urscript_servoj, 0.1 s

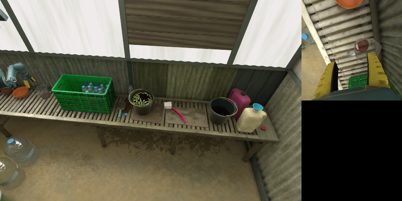R joints -33 -24 59 55 0 -91 -59, 326 137 251, 0 0 -100, 100 2 0, 78. Torso joints 568. Base. Camera -933 -1339 1520, 68 10 -72, 14 -99 0
servoj([-0.5698, -0.4123, 1.0329, 0.9637, -0.0002, -1.5867, -1.0229])
rq_move(40)
set_torso([0.568])
set_base([0.000, 0.000, 0.0000])

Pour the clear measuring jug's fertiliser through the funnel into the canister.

servoj([-0.5536, -0.4127, 0.9981, 0.9481, -0.0002, -1.5357, -1.0478])
rq_move(41)
